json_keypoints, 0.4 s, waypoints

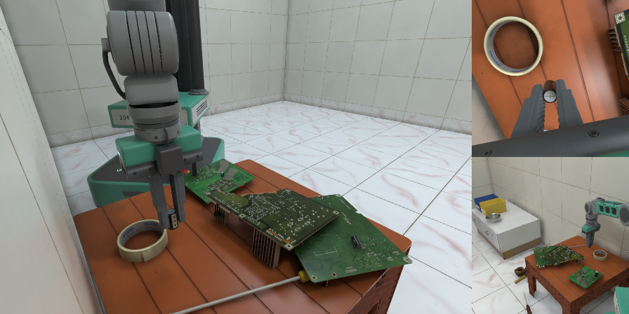R 642 275 431, -1 0 -100, -64 77 1, 16. Camera 962 421 686, -91 -10 -41, -10 99 -2
{"arm": {"points": [642.9, 274.9, 550.8, 653.8, 261.1, 430.8, 630.4, 288.9, 430.9]}}

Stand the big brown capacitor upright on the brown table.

{"arm": {"points": [649.8, 269.6, 524.4, 657.2, 262.4, 404.4, 643.1, 277.0, 404.4]}}
